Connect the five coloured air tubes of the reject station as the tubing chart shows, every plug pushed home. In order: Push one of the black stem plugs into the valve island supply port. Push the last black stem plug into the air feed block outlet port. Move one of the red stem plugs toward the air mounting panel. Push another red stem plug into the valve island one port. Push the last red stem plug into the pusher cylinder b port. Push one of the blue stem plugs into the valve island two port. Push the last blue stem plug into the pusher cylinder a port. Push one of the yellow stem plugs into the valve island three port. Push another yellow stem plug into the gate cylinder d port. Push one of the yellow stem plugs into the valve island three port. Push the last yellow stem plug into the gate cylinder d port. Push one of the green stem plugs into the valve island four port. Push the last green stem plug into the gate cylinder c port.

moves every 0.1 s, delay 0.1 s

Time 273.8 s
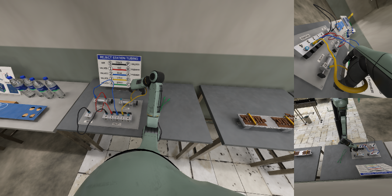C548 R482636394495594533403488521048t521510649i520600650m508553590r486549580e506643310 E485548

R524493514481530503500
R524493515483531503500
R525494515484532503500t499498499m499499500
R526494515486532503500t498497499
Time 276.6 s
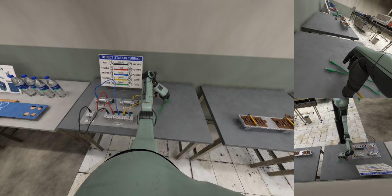C547 R540664409518596523579500439057t488501642i520602650m508552590r486549580e503627327 E485548

R530523493503526491500t541527507
R530520495501521494500t546527508
R530516499500515497500t549527509
Rt551528509
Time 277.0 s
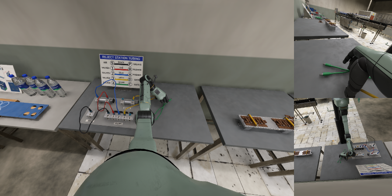C547 R541669406534591524564496423056t482502640i520602650m508552590r486549580e501626328 E485548

Rt553529508
Rt554531508
Rt556532508
Rt557532507
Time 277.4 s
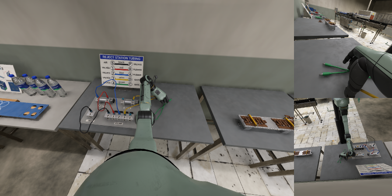C547 R542669406534591524564497423056t483502640i520602650m508552590r486549580e502627328 E485548

R531510502499511499500t559533507
Rt560535506
R507504503500500501500t560530507i500505500 B500500500
hold
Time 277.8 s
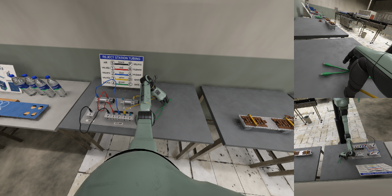C547 R541669405533591525565497424056t486502641i520602650m508552590r486549580e502627328 E485548

Rt553531504
R521507502t544532501
R521507502498510499500
hold
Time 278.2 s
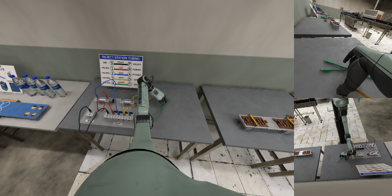C547 R536668405530591528570499429062t507498647i520607650m508552590r486549580e497631324 E485548

hold
R518506506500508500500
R511502509502506499500
R501499509504505499500
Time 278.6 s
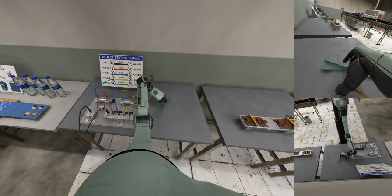C547 R534667406531590531572499430062t512498647i520607650m508552590r486549580e496632323 E485548

R493495509505504499500
R489488509504502498500
R489482509504500498500t521521498
R492477509504500499500t515514498
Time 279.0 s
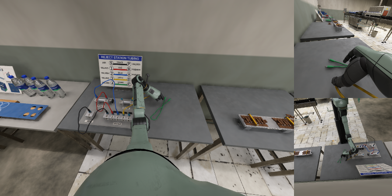C548 R526662408532586540575502434043t533517650i520607650m508552590r486549580e491634320 E485548

R496473509503500498500t509508498
R499470508503499497500t504503499
R501469507503499498500t501499500
R503468507502499498500t500497500
